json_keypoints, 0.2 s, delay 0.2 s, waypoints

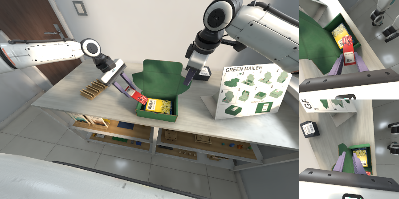R 547 -88 1026, 28 1 -96, -91 32 -26, 30. L 512 193 928, 11 -43 -89, -89 35 -28, 43. Base. Head 11 49. Camera 146 15 1314, 64 13 -75, 19 -98 0
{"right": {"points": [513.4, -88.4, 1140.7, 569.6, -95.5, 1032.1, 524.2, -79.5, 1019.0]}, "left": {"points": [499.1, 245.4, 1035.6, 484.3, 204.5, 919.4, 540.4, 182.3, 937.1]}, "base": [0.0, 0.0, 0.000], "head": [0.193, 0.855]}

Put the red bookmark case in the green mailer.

{"right": {"points": [513.9, -88.8, 1140.6, 569.7, -95.8, 1031.7, 524.4, -79.4, 1018.8]}, "left": {"points": [515.6, 159.5, 977.2, 491.6, 87.2, 880.8, 544.4, 85.9, 883.1]}, "base": [-0.5, 0.0, 0.000], "head": [0.198, 0.850]}
